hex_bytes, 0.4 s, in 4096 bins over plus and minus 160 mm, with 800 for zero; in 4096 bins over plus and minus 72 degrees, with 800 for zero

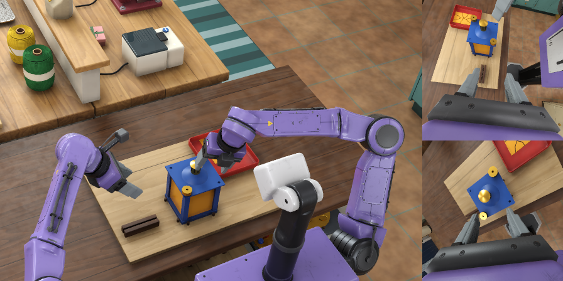R 140 1330 1212, -24 94 22, 97 22 13, 60. L -60 1305 1113, 57 77 28, 45 0 -89, 56. Camera 1566, 7 71 70, 99 -10 0

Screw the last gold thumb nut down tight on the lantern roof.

878AB96C48618F654C5BE800800800800800800674
